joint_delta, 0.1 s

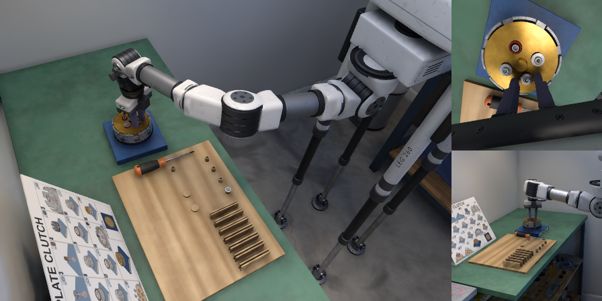R joints 1 97 100 70 79 83 -14, 751 -367 106, 0 0 -100, -83 -55 0, 26. Torso joints 669. Base. Camera 932 410 933, -35 -52 -78, -87 49 7

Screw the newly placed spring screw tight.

R502509513505488489207500 B500500500
